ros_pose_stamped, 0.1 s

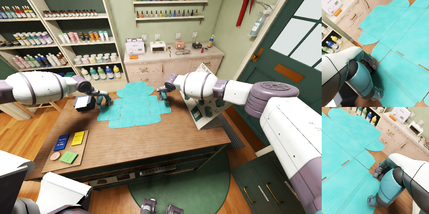R 727 151 25, -13 -7 -99, 82 55 -15, 62, tips 21 15 153, 31 95 154, 6 100 154. L 547 584 32, -28 -2 -96, -96 -5 28, 65, tips 21 -15 154, 32 -100 155, 6 -100 154. Base. Head 14 49. Camera 110 17 660, 64 17 -75, 25 -97 0
right_pose: {position: {x: 0.7270, y: 0.1506, z: 0.0253}, orientation: {x: -0.469, y: -0.880, z: 0.064, w: 0.042}}
right_gripper: {position: 0.0618}
right_thumb: {thumb_x: 0.0209, thumb_y: 0.0154, thumb_z: 0.1529}
right_index: {index_x: 0.0309, index_y: 0.0947, index_z: 0.1544}
right_middle: {middle_x: 0.0059, middle_y: 0.1004, middle_z: 0.1539}
left_pose: {position: {x: 0.5468, y: 0.5844, z: 0.0317}, orientation: {x: 0.719, y: -0.679, z: -0.097, w: 0.107}}
left_gripper: {position: 0.0648}
left_thumb: {thumb_x: 0.0210, thumb_y: -0.0149, thumb_z: 0.1536}
left_index: {index_x: 0.0318, index_y: -0.1002, index_z: 0.1547}
left_middle: {middle_x: 0.0062, middle_y: -0.1000, middle_z: 0.1543}
base: {forward: 0.0000, left: 0.0000, turn_left: 0.000}
head: {pan: 0.251, tilt: 0.848}

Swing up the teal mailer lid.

right_pose: {position: {x: 0.7138, y: 0.1417, z: 0.0394}, orientation: {x: -0.462, y: -0.883, z: 0.071, w: 0.036}}
right_gripper: {position: 0.0570}
right_thumb: {thumb_x: 0.0210, thumb_y: 0.0155, thumb_z: 0.1529}
right_index: {index_x: 0.0302, index_y: 0.0859, index_z: 0.1537}
right_middle: {middle_x: 0.0060, middle_y: 0.1003, middle_z: 0.1541}
left_pose: {position: {x: 0.5621, y: 0.5791, z: 0.0648}, orientation: {x: 0.724, y: -0.671, z: -0.106, w: 0.116}}
left_gripper: {position: 0.0615}
left_thumb: {thumb_x: 0.0211, thumb_y: -0.0150, thumb_z: 0.1536}
left_index: {index_x: 0.0312, index_y: -0.0919, index_z: 0.1545}
left_middle: {middle_x: 0.0062, middle_y: -0.1011, middle_z: 0.1545}
base: {forward: -0.0003, left: -0.0002, turn_left: 0.000}
head: {pan: 0.249, tilt: 0.846}
